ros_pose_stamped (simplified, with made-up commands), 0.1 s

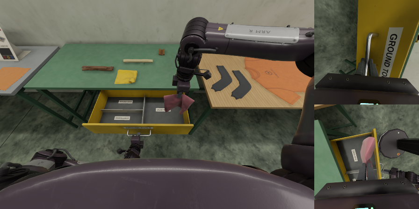R 469 -114 1072, 0 0 -100, -99 10 0, 3. L 355 128 764, 79 0 -61, 61 0 79, 12. Base. Head 0 56. Camera 128 0 1495, 55 0 -83, 0 -100 0
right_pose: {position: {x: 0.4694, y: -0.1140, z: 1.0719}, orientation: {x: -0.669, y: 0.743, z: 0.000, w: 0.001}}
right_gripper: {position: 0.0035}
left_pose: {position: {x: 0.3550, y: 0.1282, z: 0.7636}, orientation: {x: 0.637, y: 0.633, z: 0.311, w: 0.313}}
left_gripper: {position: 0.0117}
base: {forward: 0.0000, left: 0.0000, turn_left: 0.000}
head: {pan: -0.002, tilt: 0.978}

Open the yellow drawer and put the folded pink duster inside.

right_pose: {position: {x: 0.4682, y: -0.1140, z: 1.0726}, orientation: {x: -0.669, y: 0.743, z: 0.000, w: 0.001}}
right_gripper: {position: 0.0000}
left_pose: {position: {x: 0.3453, y: 0.1282, z: 0.7641}, orientation: {x: 0.638, y: 0.632, z: 0.310, w: 0.311}}
left_gripper: {position: 0.0069}
base: {forward: 0.0001, left: 0.0000, turn_left: 0.000}
